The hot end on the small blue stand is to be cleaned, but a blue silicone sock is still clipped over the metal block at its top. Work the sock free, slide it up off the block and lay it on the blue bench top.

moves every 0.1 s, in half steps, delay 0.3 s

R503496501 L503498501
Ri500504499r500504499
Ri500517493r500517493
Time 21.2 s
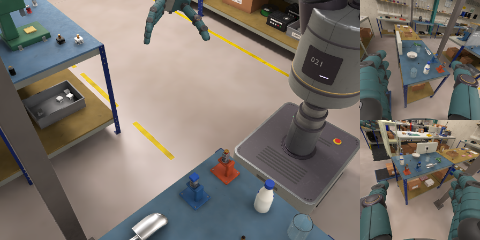C546 R499673535509537407402486484201t500381732i537616735m500616735r463616735e552549636 L650667390408525469465485592202t500620732i537383734m500383734r463383734e746536431

Ri500527487r500527487
Ri500531483r500531483
Ri500522486r500522486
Ri500519485r500519485
Ri500513489r500513489
hold
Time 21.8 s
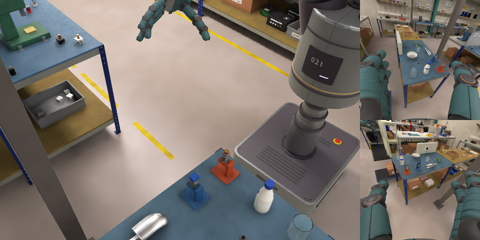C546 R499673535509537407402486484201t500381732i537649719m500616735r463649719e552549636 L650667390408525469465485592202t500620732i537383734m500383734r463383734e746536431

Rt500501500
R502498496t500506500m500494500
R506500488502502499500t500511500m500489500
R510502472506506498500t500511500m500489500
R513502455508510497500t500509499m500489499
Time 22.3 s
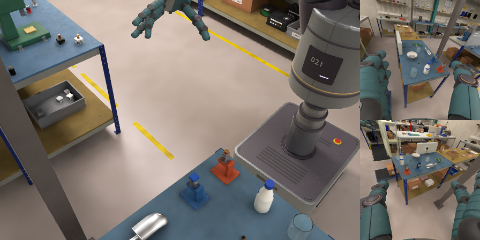C546 R499673535509537407402486484201t500381732i537664707m500616735r463664707e552549636 L650667390408525469465485592202t500620732i537383734m500383734r463383734e746536431

R517504437511514495500t500507499m500489499
R521508425513518494500t500506500m500489500
R525510413515520494500t500507500m500488500
R526512404518522495500t500508500m500487500
R526512400520522494500t500508500m500488500
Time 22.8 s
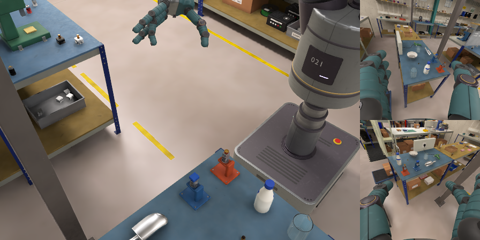C546 R501675524503542409401490492171t500397732i537664707m500596734r463664707e553546633 L650667390408525469465485592202t500620732i537383734m500383734r463383734e746536431

R527516399520524491500t500508500m500488500
R524514408519522492500t500508499m500487500
R521510425515516494500t500509499m500488500e485508479 L501496502
R517508440512514496500t500510500m500488500e485512481
R515508448511512498500t500510500m500488500e487500456
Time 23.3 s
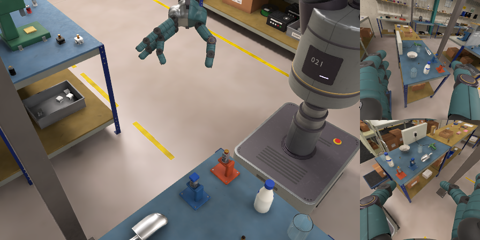C546 R507680499490555417401498511141t500408732i537664707m500577734r463664707e553541624 L650667390408525469465485592202t500620732i537383734m500383734r463383734e746536431

R515506448508512497500t500510500m500488500e490486432
R512504450508510497500t500511500m500488500e492482425
R512508453509510496500t500511500m500488500e498480419
R510506454511510498500t500510500m500488500e504474410
R510506454511512498500t500512500m500488500
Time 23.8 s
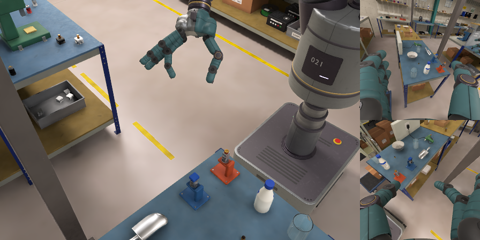C546 R510683483483563424403501523108t500422732i537664707m500558734r463664707e550540614 L650667390408525469465485592202t500620732i537383734m500383734r463383734e746536432

R510506454511512498500t500512500m500489500
R510506454511512498500t500512500m500495500
R509506453511512498500t500512500m500497500
R507506454509510499500t500512500
R508506456509510499500t500512500
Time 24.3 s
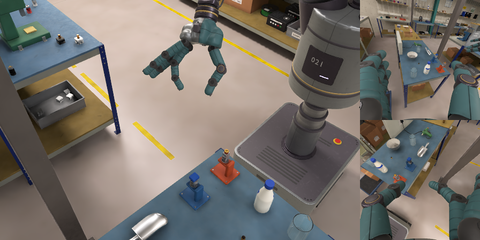C546 R513686471479569431405503532073t500439732i537664707m500540734r463664707e551534592 L650667390408525469465485592202t500620732i537383734m500383734r463383734e746536431

R508508458509512499500t500512500m500499500
R508506456509512496500t500505499i500498502m500491498r500498502
R508508456509510496500t500501500i500501500m500499500r500501500
R508508456509510499500t500502500m500499500
R508510456509512499500t500511498i500496504m500489497r500496504
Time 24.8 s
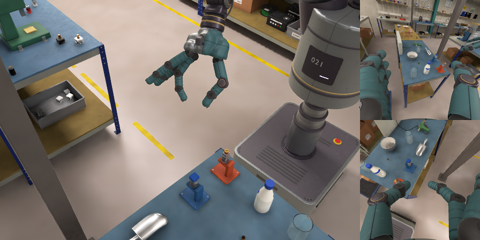C546 R515690459475575438409503541053t500456732i537664707m500538734r463664707e557530570 L650667390408525469465485592202t500620732i537383734m500383734r463383734e746536431

R507510454509512499500t500503500i500499500m500503500r500499500
R507510454511512498500m500506501
R507514447511514498500i500503497m500508502r500503497
R510518433513518498500
R512524419515520497500
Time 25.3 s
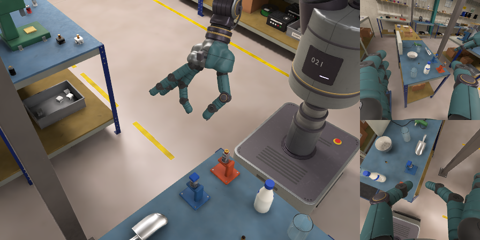C546 R516693447473580446413504549042t500462731i537662709m500532733r463662709e566528547 L650667389408525469465485592202t500620732i537383734m500383734r463383734e746536431

R512528412517520496500
R509534414517520496500
R506538421515520497500e543566400
R505538429513518498500e520572420
R501538441511516498500e500572440
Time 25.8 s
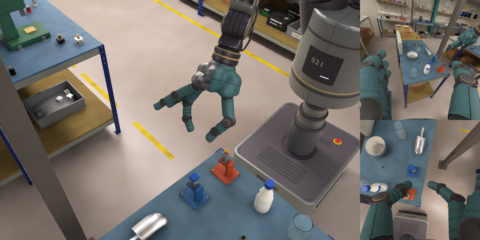C546 R519700427471588461422502563049t500460732i537664706m500537734r463664706e582533520 L650668389408525469465485592202t500620732i537383734m500383734r463383734e746536431

R497538453509514499500e488570455
R493536468506510498500e478562469
R494532480503506498500e476552480
R493520490500504500500e478538489
R495512496500502500500 L501496504
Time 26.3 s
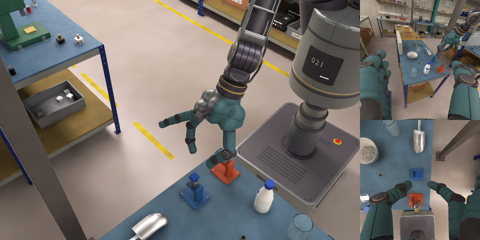C546 R520711411470593477433497574049t500460732i537664706m500537734r463664706e586550502 L650667389408525469465485592202t500620732i537383734m500383734r463383734e746535432

hold
R499498503497500499500
hold
hold
hold
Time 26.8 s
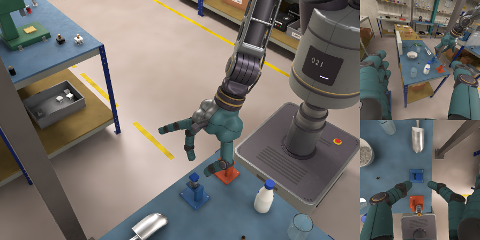C546 R518715409471594480435496576049t500460732i537664706m500537734r463664706e582558499 L650667390408525469465485592202t500620732i537383734m500383734r463383734e746535432

hold
R499494506
R499492506
hold
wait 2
R497506499t500504500m500496500
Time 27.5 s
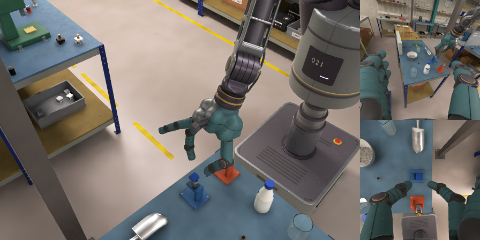C546 R518715409471593479435496576049t500460732i537664706m500537734r463664706e582557500 L650667390408525469465485592202t500620732i537383734m500383734r463383734e746535432

R492518496e483532492
R489532491t500504500m500496500e473546492
R485538489t500504500m500496500e467552494
R487538487t500502500i500498502r500498502e468552495
R486532490i500500501m500499500r500500501
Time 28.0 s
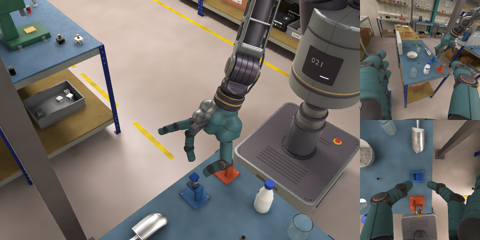C546 R518717408471593480435496576044t500462732i537664706m500535734r463664706e580559500 L650667390408525469465485592202t500620732i537383734m500383734r463383734e746535432

R491524494t500504500m500496500
R496514498
R498504501t500504500m500496500
Rt500504500m500496500
Rt500504500m500496500
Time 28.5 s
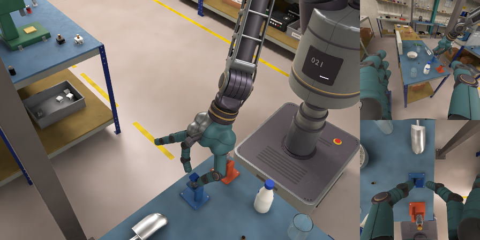C546 R514726405471594480435496576036t500466731i537664707m500531734r463664707e574570498 L650667390408525469465485592202t500620732i537383734m500383734r463383734e746535432

Rt500504500m500496500
Rt500504500m500496500
Rt500500501m500496500
Rt500498500m500501500
Rt500502499i500501499m500497499r500501499
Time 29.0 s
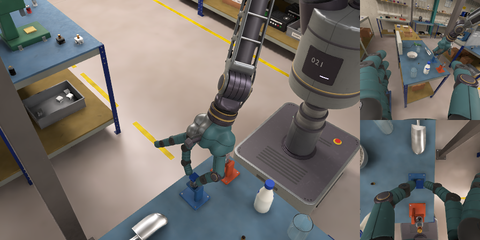C546 R514727405471593479435496576023t500472731i537663708m500524734r463663708e574570498 L650667390408525469465485592202t500620732i537383734m500383734r463383734e746535432

Rt500505498i500497503m500493497r500497503
R501496502t500508498i500491508m500490497r500491508
R501494502i500487510m500491497r500487510
R501490502t500506498i500489509r500489509
R499486503i500490507m500490497r500490507
R499482503i500489507r500489507
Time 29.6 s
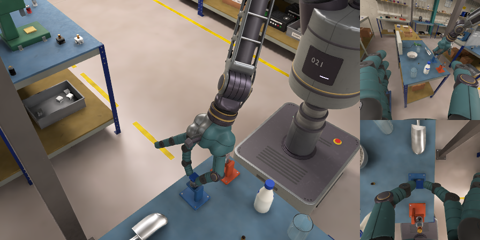C546 R514727405471593479435496576019t500474731i537659712m500521734r463659712e574570498 L650667390408525469465485592202t500620732i537383734m500383734r463383734e746535431

R499480503r500492505
R501476502i500492505r500492505
R502472503i500492505r500492504
R501470504
R499470503r500495502
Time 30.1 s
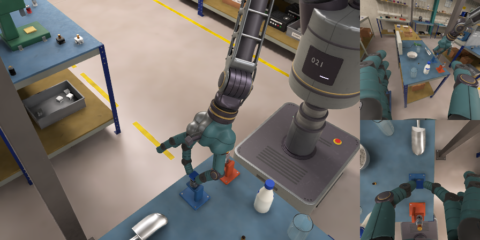C546 R514725405471593479435496576019t500474731i537641724m500521734r463641724e574568499 L650667390408525469465485592202t500620732i537383734m500383734r463383734e746535431

R499478503r500494503
Rr500494503
hold
Rr500496501
hold
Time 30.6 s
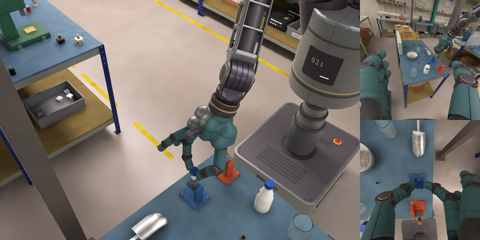C546 R514718405471593479435496576019t500474731i537633729m500521734r463631730e574564501 L650667390408525469465485592202t500620732i537383734m500383734r463383734e746536431

R496494498
R486492490
R472492478
R455496463e478560489
R445508455499500498500e469584487
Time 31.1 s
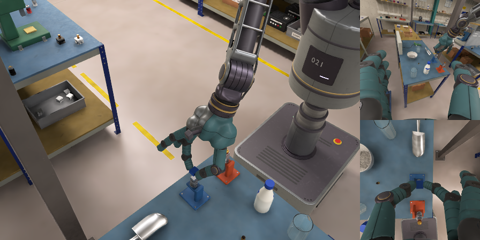C546 R513718404471593479435496576019t500474731i537633729m500521734r463624732e574565501 L650667390408525469465485592202t500620732i537383734m500383734r463383734e746535431

R444526451e464608486
R451548464
R465564473
R477574484497498502500
R489576491
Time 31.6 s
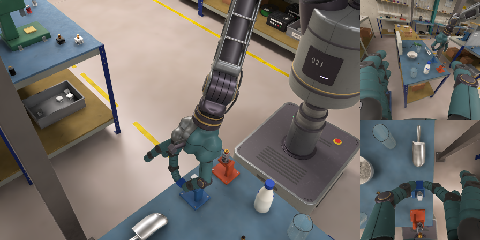C546 R501721394472594481435496576019t500474731i537633729m500521734r463624732e567581499 L650667390408525469465485592202t500620732i537383734m500383734r463383734e746535432

R493574497
R499566498
R501556502
R501546502
R501534502
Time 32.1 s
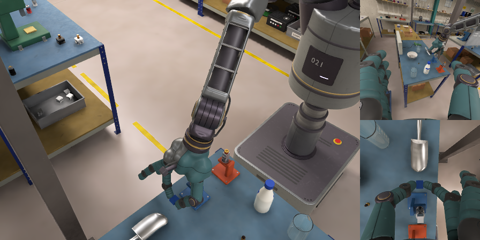C546 R497741390473594481435496576019t500474731i537633729m500521734r463624732e565605496 L650667390408525469465485592202t500620732i537383734m500383734r463383734e746535432

R501520502497500499500
R502508503
hold
R501496504
R499496503
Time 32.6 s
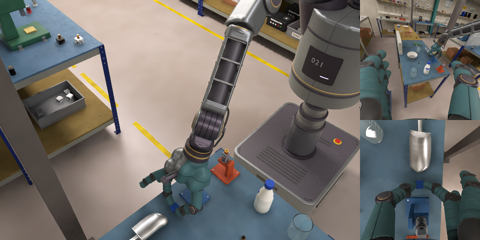C546 R497751390473594480435497576019t500474731i537633729m500521734r463624732e566615495 L650667390408525469465485592202t500620732i537383734m500383734r463383734e746535432

hold
hold
Rt500504499m500493498
Rt500501499m500498499
Rt500499500m500501500
